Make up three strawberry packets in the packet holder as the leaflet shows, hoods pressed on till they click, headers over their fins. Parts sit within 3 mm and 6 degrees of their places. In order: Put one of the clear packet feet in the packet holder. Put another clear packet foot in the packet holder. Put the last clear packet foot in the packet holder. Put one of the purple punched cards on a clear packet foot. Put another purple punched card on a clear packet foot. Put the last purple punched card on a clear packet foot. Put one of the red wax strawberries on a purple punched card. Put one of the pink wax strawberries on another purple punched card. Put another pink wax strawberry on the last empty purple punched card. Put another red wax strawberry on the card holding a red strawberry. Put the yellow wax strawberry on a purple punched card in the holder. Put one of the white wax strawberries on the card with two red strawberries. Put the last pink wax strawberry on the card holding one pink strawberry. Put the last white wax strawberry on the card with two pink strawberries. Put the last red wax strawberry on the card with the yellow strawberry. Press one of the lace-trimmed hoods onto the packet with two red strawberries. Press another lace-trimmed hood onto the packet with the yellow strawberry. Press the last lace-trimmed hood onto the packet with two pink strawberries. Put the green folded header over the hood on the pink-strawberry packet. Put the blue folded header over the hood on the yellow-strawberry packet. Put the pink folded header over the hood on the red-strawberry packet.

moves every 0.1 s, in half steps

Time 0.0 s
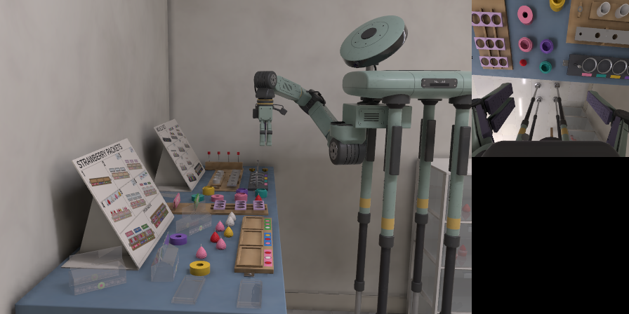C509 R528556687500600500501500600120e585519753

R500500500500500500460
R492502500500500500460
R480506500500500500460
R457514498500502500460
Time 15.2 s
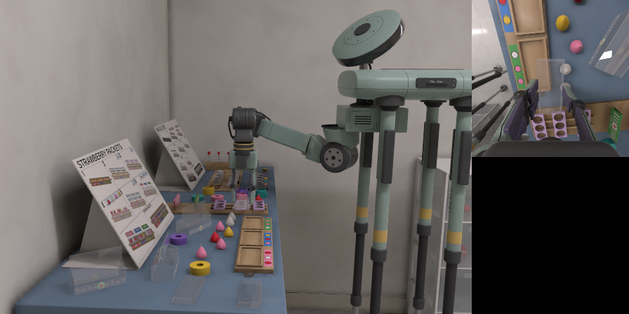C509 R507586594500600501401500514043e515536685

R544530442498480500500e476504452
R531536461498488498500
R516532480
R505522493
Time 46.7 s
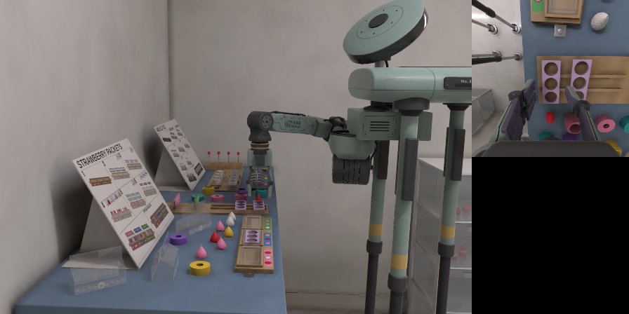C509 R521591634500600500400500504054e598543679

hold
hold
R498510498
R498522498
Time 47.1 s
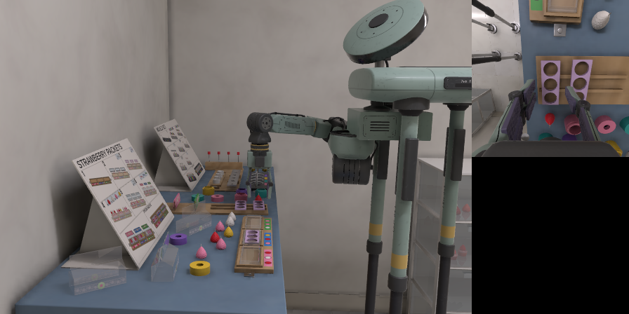C509 R520592634500600500400500504054e597543680

R500528498
R500530500
R500524500
R500516500
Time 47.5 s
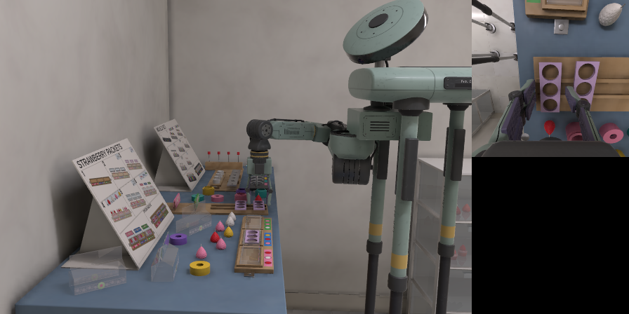C509 R520598633500600500400500504054e597547680

hold
R500502500
R500500500500500500479
hold
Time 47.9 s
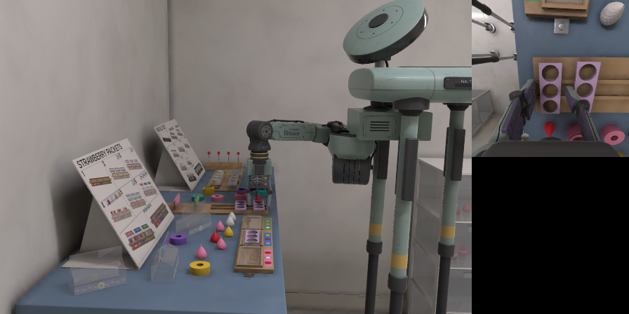C509 R520599633500600500400500504050e597547680

hold
hold
hold
hold
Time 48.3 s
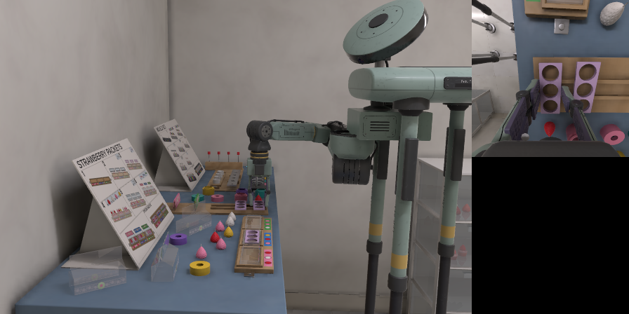C509 R520599633500600500400500504038e597547680

R500500500500500500494
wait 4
R500488500e502486498
R500474498
R497460484
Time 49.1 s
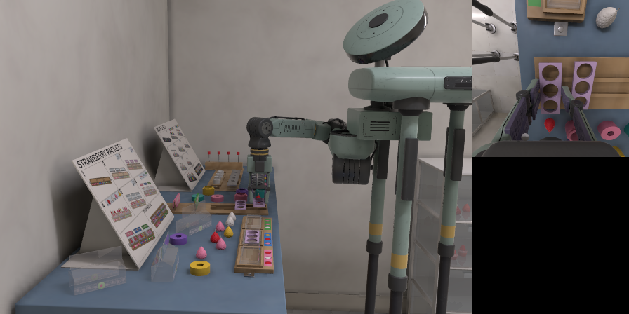C509 R520595633500600500400500504038e597545680

R495454464
R489462437502502500500e447456492
R487478415504502499500e426450488
R485486403504502499500e413450485
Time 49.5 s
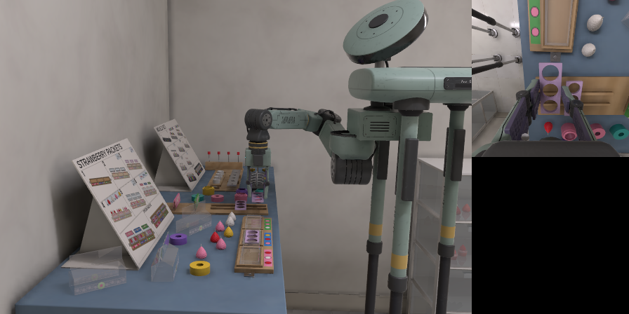C509 R518588617500600503400500505038e586536678

R484488401e410454477
R487488403500502500500e407462472
R485490405502504500500e393490474
R487500413e396498470
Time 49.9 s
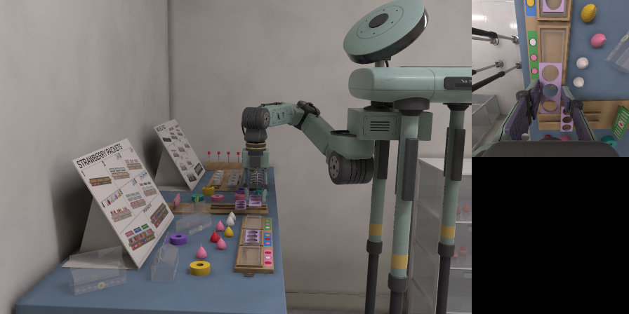C509 R515585597501600505400500507038e564528672

R487514425500502500500e416494466
R492530449e438512478
R496540470500500502500e449540490
R498534488e471536500
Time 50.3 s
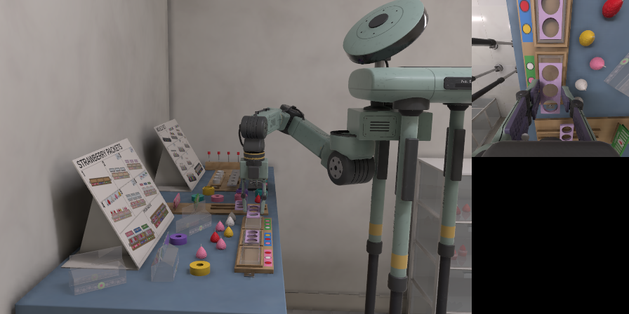C509 R513592587500600505400500507038e549531667

R499522496500500500500
R500510498
R500504500
hold
